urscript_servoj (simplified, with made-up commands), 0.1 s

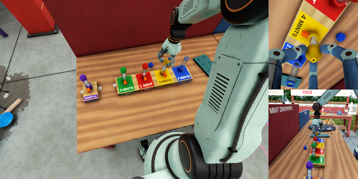R joints 13 20 108 2 46 -15, 442 -100 152, 0 0 -100, 100 2 0, 31, tips 0 -23 146, 21 12 146, -21 12 145. Torso joints 292. Base. Head -14 62. Camera 34 194 685, 45 -11 -88, -24 -97 0
servoj([0.2200, 0.3435, 1.8885, 0.0331, 0.7959, -0.2587])
rq_move(199)
set_thumb([0.000, -0.023, 0.146])
set_index([0.021, 0.012, 0.146])
set_middle([-0.021, 0.012, 0.145])
set_torso([0.292])
set_base([0.000, 0.000, 0.0000])
set_head([-0.2445, 1.0832])

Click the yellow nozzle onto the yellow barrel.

servoj([0.2197, 0.3434, 1.8878, 0.0323, 0.7979, -0.2578])
rq_move(173)
set_thumb([0.000, -0.031, 0.146])
set_index([0.027, 0.015, 0.146])
set_middle([-0.028, 0.016, 0.146])
set_base([0.000, 0.000, 0.0001])
set_head([-0.2421, 1.0835])
